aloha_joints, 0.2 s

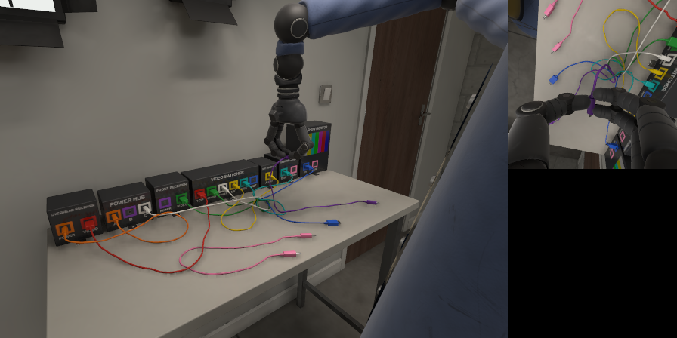R joints 128 45 -122 120 -77 17 147, 659 -294 187, 2 -8 -100, 98 22 0, 3, tips 0 -14 158, 15 10 158, -15 12 160. Torso joints 659. Base. Camera 82 250 423, 77 -55 -33, -58 -81 0
[2.226, 0.789, -2.137, 2.102, -1.352, 0.296, 2.560, 0.02, 0.000, -0.014, 0.158, 0.015, 0.010, 0.158, -0.015, 0.012, 0.160, 0.659, 0.000, 0.000, 0.000]

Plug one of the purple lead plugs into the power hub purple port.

[2.208, 0.692, -2.095, 2.065, -1.311, 0.326, 2.429, 0.00, 0.000, 0.007, 0.143, 0.015, -0.006, 0.149, -0.015, -0.008, 0.148, 0.661, 0.000, 0.000, 0.000]
